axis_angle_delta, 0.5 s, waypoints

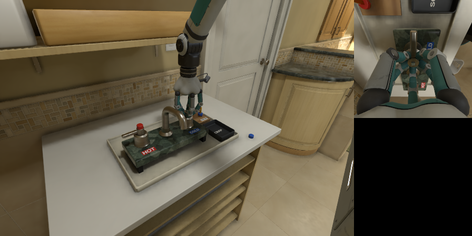R 613 -119 134, 0 0 -100, -45 89 0, 19, tips 0 -19 146, 19 -5 145, 11 14 146, -10 13 146, -15 -5 146. Base. Camera 205 346 469, 61 -61 -51, -71 -71 0

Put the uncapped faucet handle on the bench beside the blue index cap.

position: -1.8 -3.0 5.3; rotation: 0.92 -0.01 -0.39 0.1; gripper: 0.5; thumb: 0.0 0.7 -0.4; index: -0.9 0.0 -0.4; middle: -0.9 -0.9 -0.7; ring: 0.8 -0.9 -0.6; little: 1.0 0.5 -0.6
base: 0.0 0.0 0.0
